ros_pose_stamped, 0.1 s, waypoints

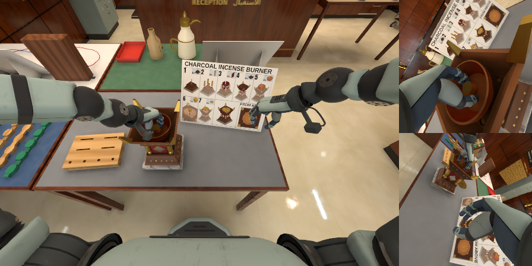R 427 -192 270, -1 -1 -100, 50 86 -1, 26, tips 13 20 104, 20 58 105, 6 58 105, -8 34 55. L 465 162 193, 0 0 -100, -91 41 0, 31, tips 13 -17 104, 20 -61 105, 5 -61 105, -8 -33 55. Base. Head 0 55. Camera 125 1 657, 57 0 -82, 0 -100 0
right_pose: {position: {x: 0.4273, y: -0.1917, z: 0.2695}, orientation: {x: -0.261, y: -0.965, z: 0.005, w: 0.001}}
right_gripper: {position: 0.0259}
right_thumb: {thumb_x: 0.0125, thumb_y: 0.0198, thumb_z: 0.1042}
right_index: {index_x: 0.0203, index_y: 0.0581, index_z: 0.1052}
right_middle: {middle_x: 0.0055, middle_y: 0.0583, middle_z: 0.1052}
right_ring: {ring_x: -0.0083, ring_y: 0.0336, ring_z: 0.0553}
left_pose: {position: {x: 0.4646, y: 0.1621, z: 0.1930}, orientation: {x: -0.542, y: 0.840, z: 0.001, w: 0.001}}
left_gripper: {position: 0.0310}
left_thumb: {thumb_x: 0.0128, thumb_y: -0.0172, thumb_z: 0.1044}
left_index: {index_x: 0.0197, index_y: -0.0608, index_z: 0.1053}
left_middle: {middle_x: 0.0054, middle_y: -0.0607, middle_z: 0.1052}
left_ring: {ring_x: -0.0084, ring_y: -0.0335, ring_z: 0.0554}
base: {forward: 0.0000, left: 0.0000, turn_left: 0.000}
head: {pan: 0.002, tilt: 0.966}

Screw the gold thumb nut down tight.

right_pose: {position: {x: 0.4275, y: -0.1917, z: 0.2693}, orientation: {x: -0.255, y: -0.967, z: 0.004, w: 0.002}}
right_gripper: {position: 0.0260}
right_thumb: {thumb_x: 0.0124, thumb_y: 0.0199, thumb_z: 0.1042}
right_index: {index_x: 0.0203, index_y: 0.0579, index_z: 0.1052}
right_middle: {middle_x: 0.0055, middle_y: 0.0582, middle_z: 0.1052}
right_ring: {ring_x: -0.0083, ring_y: 0.0337, ring_z: 0.0550}
left_pose: {position: {x: 0.4658, y: 0.1622, z: 0.1933}, orientation: {x: -0.689, y: 0.724, z: 0.000, w: 0.004}}
left_gripper: {position: 0.0235}
left_thumb: {thumb_x: 0.0128, thumb_y: -0.0212, thumb_z: 0.1044}
left_index: {index_x: 0.0197, index_y: -0.0558, index_z: 0.1053}
left_middle: {middle_x: 0.0054, middle_y: -0.0557, middle_z: 0.1052}
left_ring: {ring_x: -0.0084, ring_y: -0.0335, ring_z: 0.0557}
base: {forward: 0.0000, left: -0.0003, turn_left: 0.000}
head: {pan: 0.000, tilt: 0.965}
